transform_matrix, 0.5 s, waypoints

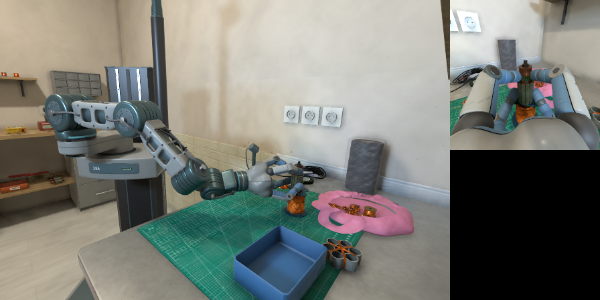R 281 661 125, -24 97 2, 69 19 -70, 37, tips 0 -22 155, 26 0 156, 0 33 156, -31 0 156. Camera 920 447 356, -97 0 -23, -1 100 2
matrix: 0.685 0.687 -0.241 0.281 0.155 0.186 0.970 0.661 0.712 -0.702 0.021 0.125; gripper: 0.037; thumb: 0.000 -0.022 0.155; index: 0.026 0.000 0.156; middle: 0.000 0.033 0.156; ring: -0.031 0.000 0.156

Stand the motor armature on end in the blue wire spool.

matrix: 0.685 0.687 -0.241 0.281 0.157 0.184 0.970 0.662 0.711 -0.703 0.018 0.124; gripper: 0.050; thumb: 0.000 -0.032 0.155; index: 0.034 0.000 0.157; middle: 0.000 0.041 0.157; ring: -0.038 0.000 0.156
